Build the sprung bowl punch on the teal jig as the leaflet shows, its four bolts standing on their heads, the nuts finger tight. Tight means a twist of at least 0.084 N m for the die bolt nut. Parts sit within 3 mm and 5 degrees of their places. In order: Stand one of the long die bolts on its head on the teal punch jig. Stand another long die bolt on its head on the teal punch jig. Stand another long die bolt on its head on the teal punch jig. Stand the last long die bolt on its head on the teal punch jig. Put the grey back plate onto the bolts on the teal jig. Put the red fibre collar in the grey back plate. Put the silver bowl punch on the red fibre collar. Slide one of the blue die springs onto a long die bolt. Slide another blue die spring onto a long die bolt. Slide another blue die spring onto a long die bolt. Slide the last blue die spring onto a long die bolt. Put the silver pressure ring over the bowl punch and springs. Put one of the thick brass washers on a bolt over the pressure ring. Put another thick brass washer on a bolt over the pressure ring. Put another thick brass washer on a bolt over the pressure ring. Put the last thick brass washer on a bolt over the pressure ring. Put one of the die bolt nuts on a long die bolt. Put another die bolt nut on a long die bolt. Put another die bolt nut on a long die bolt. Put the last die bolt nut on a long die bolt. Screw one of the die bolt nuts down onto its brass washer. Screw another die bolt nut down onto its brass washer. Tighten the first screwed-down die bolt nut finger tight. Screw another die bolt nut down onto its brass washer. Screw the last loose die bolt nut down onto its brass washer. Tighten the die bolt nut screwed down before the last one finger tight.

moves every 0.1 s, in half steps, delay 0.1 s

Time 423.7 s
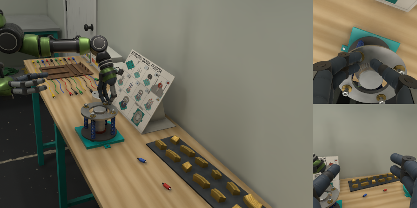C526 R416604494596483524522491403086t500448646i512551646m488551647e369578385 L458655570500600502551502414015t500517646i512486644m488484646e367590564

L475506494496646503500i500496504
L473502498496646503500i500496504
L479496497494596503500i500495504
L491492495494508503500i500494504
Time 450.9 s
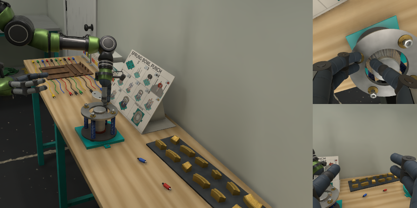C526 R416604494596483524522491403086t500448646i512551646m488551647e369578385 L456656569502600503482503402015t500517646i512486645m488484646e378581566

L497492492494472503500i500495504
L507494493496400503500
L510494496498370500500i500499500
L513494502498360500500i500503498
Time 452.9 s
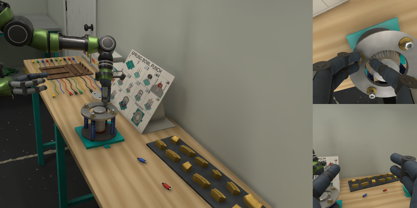C526 R416604494596483524522491403086t500448646i512551646m488551647e369578385 L456656569502600503486503401016t500517646i512485646m488484646e377581566

L495494493494488503500
L507492493496410501500i500499501
L511490496496372501500
L512492500498362500500i500501499
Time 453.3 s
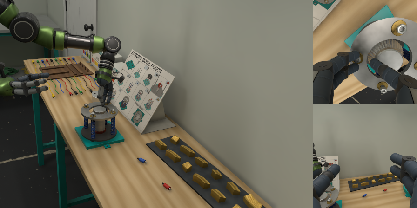C526 R417605494596483524522491403086t500448646i512551646m488551647e370578385 L457656569500600502492502400018t500517646i512482649m488483647e373585565

L513494504498358498500i500502498
L514498508498358498500
L512500512500358498500
L511502514500360498500
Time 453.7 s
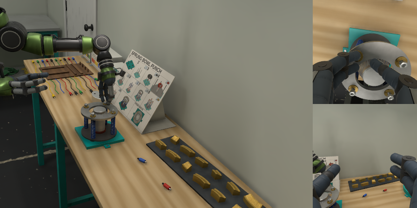C526 R416604494596483524522491403086t500448646i512551646m488551647e370578385 L459655570499600500569501427016t500517646i512484647m488484647e362593562

L507506515500362498500
L504510510499420496500
L498514498502506498500
L492516489502584500500
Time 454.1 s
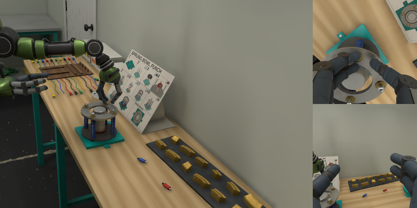C526 R416604494596483524522491403086t500448646i512551646m488551647e370578385 L461656572500600499599500485016t500517646i512485646m488484647e358596559

L487516486500626502500
L485514484498640500500i500498502
L482512487498644500500i500497502
L480512489496646501500i500497503
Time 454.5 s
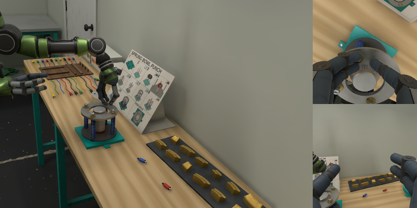C526 R415604494596483524522491403086t500448646i512551646m488551647e369578385 L459656570500600502568502426015t500517646i512486645m488484647e365591563

L478512492496646501500i500497503
L477508494494646503500i500497503
L475500498496646503500
L481494497494596503500
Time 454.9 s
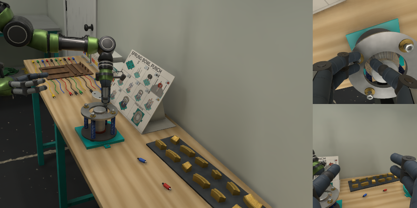C526 R416604494596483524522491403086t500448646i512551646m488551647e369578385 L456657569501600502491502400015t500517646i512484646m488485646e377581566

L493490495496508503500m500498501
L505488495496424501500m500498501
L511490496498378500500i500501500
L512492500498362498500i500502500
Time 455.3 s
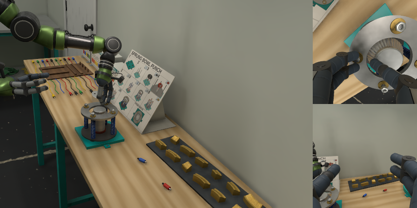C526 R416605494596483524522491403086t500448646i512551646m488551647e370578385 L456656569500600501488501401017t500517646i512482648m488484647e374584565

L513496504498358500500i500502499
L514498508498358498500
L514498512500358498500
L511502514500360498500
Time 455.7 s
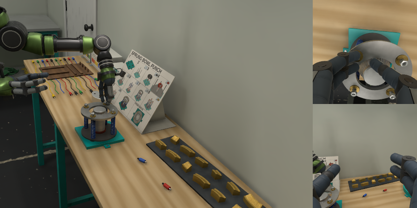C526 R416604494596483524522491403086t500448646i512551646m488551647e370578385 L459655569499600500566501425016t500517646i512484647m488484647e363593562

L507506515500362498500
L504508511500404498500
L500512500502488498500
L492516491502568500500
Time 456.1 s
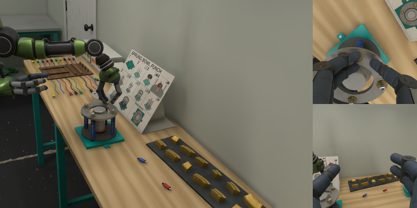C526 R416604494596483524522491403086t500448646i512551646m488551647e370578385 L461656572500600499599500485016t500517646i512484646m488484647e359596559

L487516486502620500500
L485514484498638500500
L483512485498644500500i500498502
L480512487496646501500i500497503
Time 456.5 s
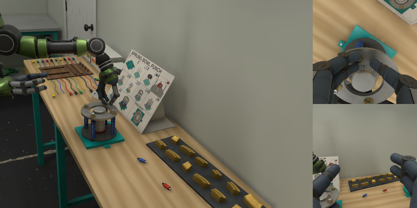C526 R415604494596483524522491403086t500448646i512551646m488551647e369578385 L459656570500600502571501429015t500517646i512485645m488484647e364592563

L478512490496648501500
L477510494496648503500
L473504498496646503500i500498503m500501500
L476496500494628503500
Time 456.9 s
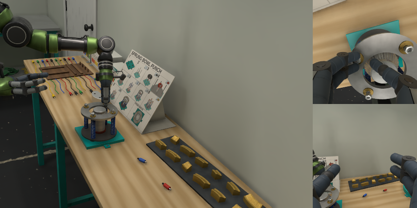C526 R416604494596483524522491403086t500448646i512551646m488551647e369578385 L456657569501600502494503400016t500517646i512483647m488485646e376582566

L482494499495584505500
L487496498497542505500m500498501
Li500502500
Li500504499m500498500
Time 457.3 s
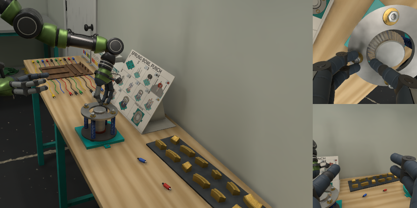C526 R416605494596483524522491403086t500448646i512551646m488551647e370578385 L454656569500600501450501413017t500517646i512480649m488485647e382576566

L494498499498502500500m500498500
L496498499i500505498m500498500
L496498499498498500500i500505498m500498500
L502496498500462500500i500506498
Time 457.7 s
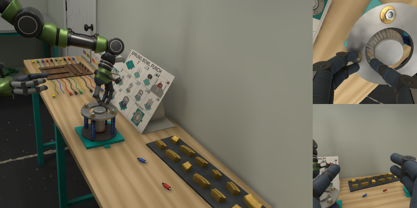C526 R416604494596483524522491403086t500448646i512551646m488551647e370578385 L454656569500600500449500414017t500517646i512481648m488484647e382576566

L508492497500418500500i500506498
L513490496500380500500i500506498
L516490497500364498500i500504498
L514494502500358498500i500499500m500501500
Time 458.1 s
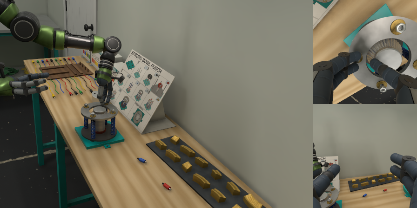C526 R416604494596483524522491403086t500448646i512551646m488551647e370578385 L456655568499600501494501400015t500517646i512487646m488482647e373585565

L513498506500358498500i500497501
L503498516500358498500
L488498526500360498500m500501500
L482498523500396498500
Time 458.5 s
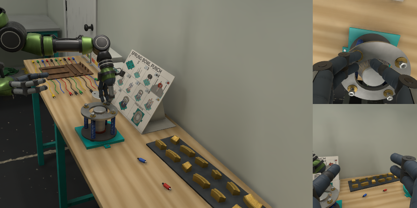C526 R416604494596483524522491403086t500448646i512551646m488551647e370578385 L458655570499600501570501429016t500517646i512485647m488483647e361594562

L486498515499442496500
hold
hold
L498500500500498500500
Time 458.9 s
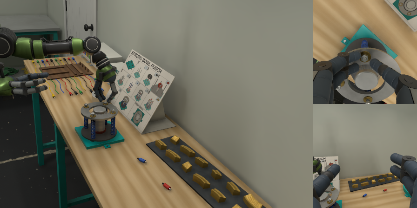C526 R416604494596483524522491403086t500448646i512551646m488551647e370578385 L457655572500600500591500458016t500517646i512485647m488484647e356597560

hold
hold
L496498501
hold
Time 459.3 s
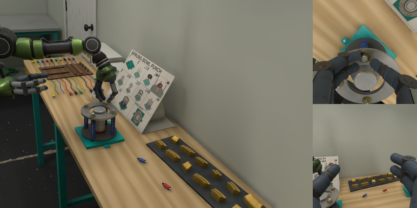C526 R416604494596483524522491403086t500448646i512551646m488551647e370578385 L457655572500600500591500458016t500517646i512485647m488484647e356597560

L496498501
L487488498500502500500
L476476492
L450472478500506502500
L425476462500508502500
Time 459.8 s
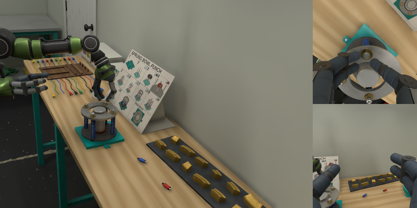C526 R416604494596483524522491403086t500448646i512551646m488551647e370578385 L453652571500600500590500457016t500517646i512485647m488484647e353599559

L406482451500512500500
L402486450500514500500
L425502462500512500500
L458522479
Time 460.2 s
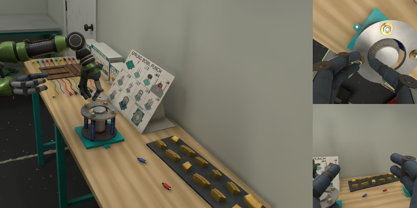C526 R416604494596483524522491403086t500448646i512551646m488551647e370578385 L438650563500600501587500451016t500517646i512485647m488484647e339605555

L485526494
L496518501
hold
hold
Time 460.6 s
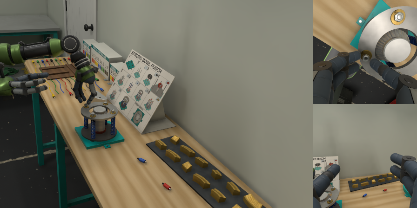C526 R416605494596483524522491403086t500448646i512551646m488551647e369578385 L437653562500600500586500450016t500517646i512485647m488484647e337605555

hold
hold
hold
L514504500500454500500
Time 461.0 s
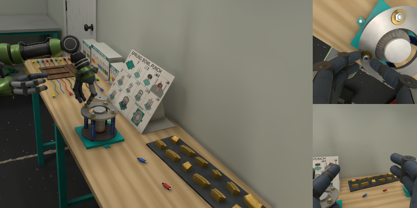C526 R416604494596483524522491403086t500448646i512551646m488551647e369578385 L436653562500600500586500450016t500517646i512485647m488484647e337605555

L530508495500418500500
L529512489500458500500
L513512483500540498500
L497508482500610498500
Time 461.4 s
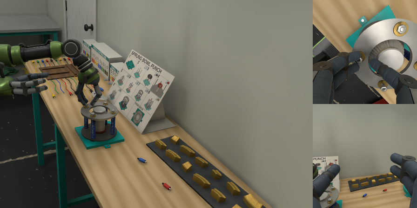C526 R416604494596483524522491403086t500448646i512551646m488551647e369578385 L440655561499600500595502468016t500517646i512484647m488484647e339604554

L487506484500638498500
L483504487498648498500
L482502489498650498500
L480498491496652501500
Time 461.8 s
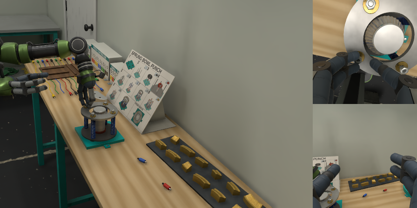C526 R416604494596483524522491403086t500448646i512551646m488551647e369578385 L438656559500600502542502409017t500517646i512482647m488484646e347602557

L479492494496640501500i500502499
L489488496496564501500i500503499
L501484496496470501500
L510488500498394500500
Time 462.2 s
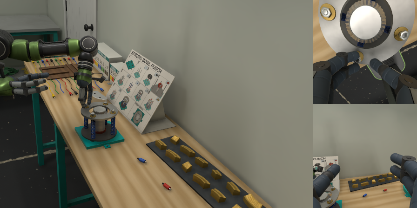C526 R416605494596483524522491403086t500448646i512551646m488551647e370578385 L437654558500600501497501400016t500517646i512484646m488484647e352599558

L513492504498362500500i500502500
L514496508500354498500i500500501
L512498512500352498500
L513502514500352498500i500499500
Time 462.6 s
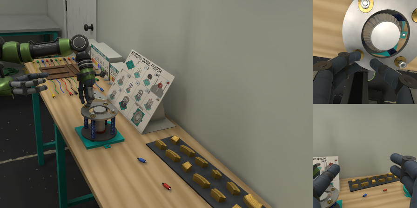C526 R416604494596483524522491403086t500448646i512551646m488551647e370578385 L439654559499600501571502430016t500517646i512485647m488484647e343603556

L509506517500362498500
L503510506501440496500
L495512495502534498500
L490512488500608498500
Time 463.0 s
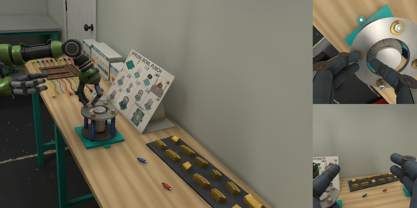C526 R416604494596483524522491403086t500448646i512551646m488551647e369578385 L441654561499600501595501469016t500517646i512485645m488484647e339604554

L485512486500640500500
L483510487498648500500i500497502
L482508487498652500500i500496503
L478504492496652501500
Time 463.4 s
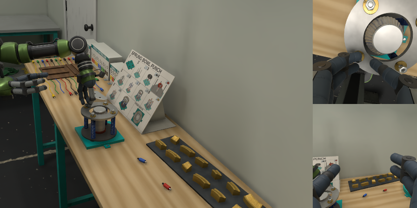C526 R416604494596483524522491403086t500448646i512551646m488551647e369578385 L439655559500600503542502409015t500517646i512486644m488484647e347602557

L479500496494642501500i500496504
L487494498494564501500i500496504
L500492498496470503500
L510494500498396502500i500497502
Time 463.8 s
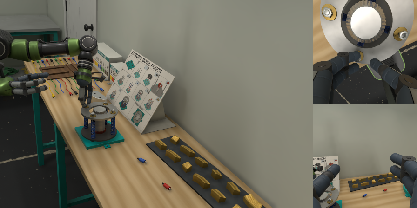C526 R416605494596483524522491403086t500448646i512551646m488551647e369578385 L437654558501600501498501400016t500517646i512484647m488484647e352599558

L513496502498364500500
L513496506498354498500
L512498510497352496500i500501499
L511502514499352496500i500502498
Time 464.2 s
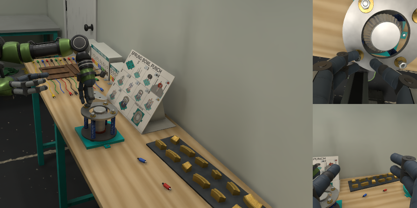C526 R416604494596483524522491403086t500448646i512551646m488551647e370578385 L440654559498600501572502430017t500517646i512482648m488484647e343603556

L509506515499362496500i500502498
L503510506500438498500i500501499
L497514496500530498500
L490514488500604500500
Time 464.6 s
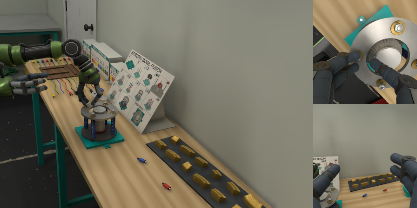C526 R416604494596483524522491403086t500448646i512551646m488551647e369578385 L441654561499600500595501470016t500517646i512484646m488484647e339604554

L485512484500636500500
L483510487498648500500
L482510487498652500500
L478506492496652501500i500497503
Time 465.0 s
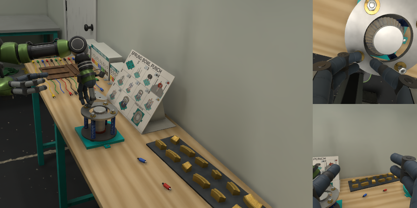C526 R416604494596483524522491403086t500448646i512551646m488551647e369578385 L439655559500600503544502410015t500517646i512486644m488484647e346602557

L477500494496646501500
L485494496494574501500i500496504
L499492496494480501500
L508494501496402501500
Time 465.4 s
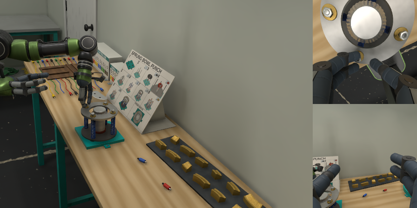C526 R416605494596483524522491403086t500448646i512551646m488551647e369578385 L437654558501600501496502400016t500517646i512484647m488483647e352599558

L513494502498366500500
L513496506498354500500i500500499
L514496510498352498500i500501499
L511502514500352498500i500501499
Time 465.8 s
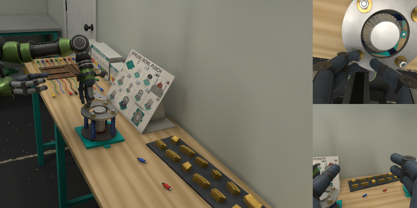C526 R416604494596483524522491403086t500448646i512551646m488551647e370578385 L440654559498600501570502429017t500517646i512483647m488484647e343603556

L509506517499358496500i500501499
L503510508499428496500
L497514496500520498500
L490514488500598500500
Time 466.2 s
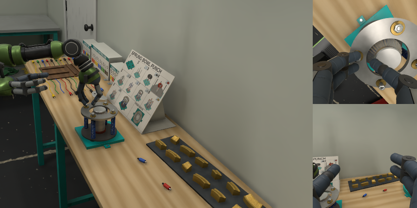C526 R416604494596483524522491403086t500448646i512551646m488551647e369578385 L441654561500600500596500472016t500517646i512485646m488484646e339604554

L485514484500636500500
L483512487498648500500
L482510487498652500500i500497502
L480506491496652501500i500497503
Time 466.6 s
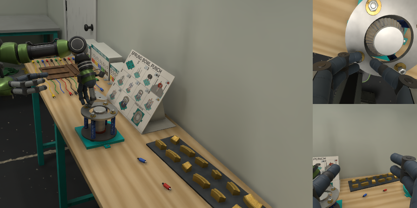C526 R416604494596483524522491403086t500448646i512551646m488551647e369578385 L439655559500600502546502411015t500517646i512486644m488484647e346602557

L477500494496650501500i500496504
L485494494494584501500i500496504
L497492496496490501500i500496503
L508494499496406501500i500497502
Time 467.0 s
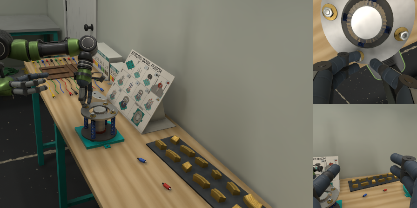C526 R416605494596483524522491403086t500448646i512551646m488551647e369578385 L437654558501600502495502400016t500517646i512483647m488484647e353599558

L513496502498366500500
L513496506498354500500i500499500
L514496510498354498500i500502499
L511500514498352498500
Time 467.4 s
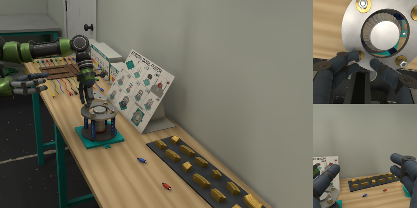C526 R416604494596483524522491403086t500448646i512551646m488551647e370578385 L440654559498600501569502427017t500517646i512482648m488484647e343603556

L509506517499354496500i500502499
L506506513499388496500i500501499
L503504508501434496500
L500500502
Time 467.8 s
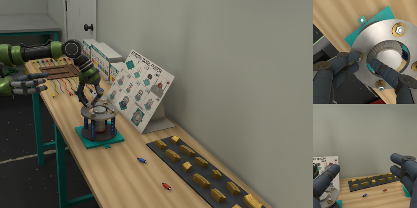C526 R416604494596483524522491403086t500448646i512551646m488551647e369578385 L441655562499600500599500488016t500517646i512484647m488484647e338605553

hold
hold
Lm500501500
L496500499500514500500
L493506493500556500500
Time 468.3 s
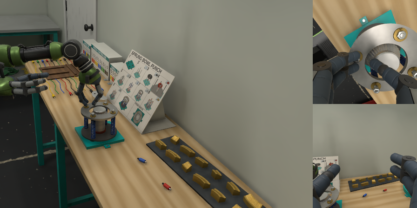C526 R416604494596483524522491403086t500448646i512551646m488551647e369578385 L441655562500600500600500491016t500517646i512484647m488484647e338605553

L490510488500600500500
L487510484500630500500
L485508484498644500500
L483506487498648500500m500498501
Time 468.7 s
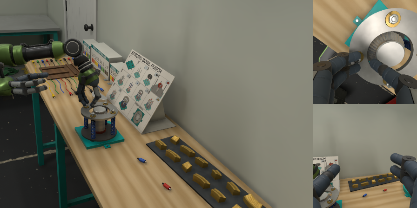C526 R416604494596483524522491403086t500448646i512551646m488551647e369578385 L440655560499600502580501440015t500517646i512485646m488486646e342603555

L480504489496650501500m500497501
L479500494496650501500
L479496497496628501500m500497501
L490490500496544501500m500497501
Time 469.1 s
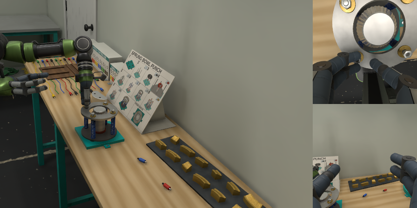C526 R416604494596483524522491403086t500448646i512551646m488551647e369578385 L437655558501600502506502400015t500517646i512484646m488485646e352599558

L502488500498452500500m500497501
L511488502500384502500
L513492504500360500500
L514496508498354498500m500501500
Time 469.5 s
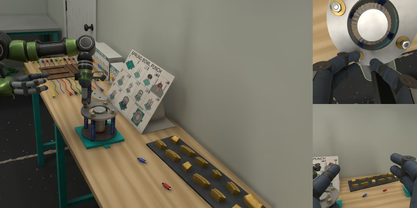C526 R416604494596483524522491403086t500448646i512551646m488551647e370578385 L438654559499600501530502405017t500517646i512484647m488483647e347602557

L514500512500352498500
L511504516500352498500
L509508515501374496500
L503512504501456496500
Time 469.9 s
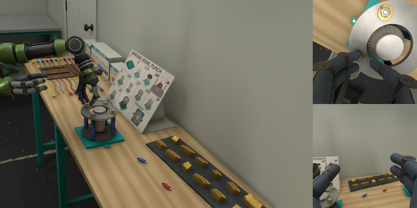C526 R416604494596483524522491403086t500448646i512551646m488551647e369578385 L440654561498600500592502461016t500517646i512484647m488484647e339604554

L495512493500546498500
L487512486500612500500
L485512486500640500500
L483510487498650500500i500499502
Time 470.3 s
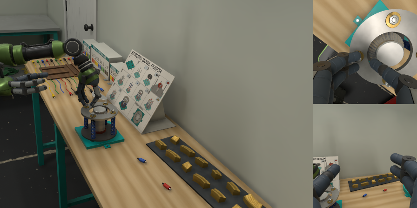C526 R416604494596483524522491403086t500448646i512551646m488551647e369578385 L440655560499600501582502442015t500517646i512485645m488484647e342603555

L482508489496652501500
L478504492496652501500i500497503
L479500496496636501500
L489496496496556501500i500497503
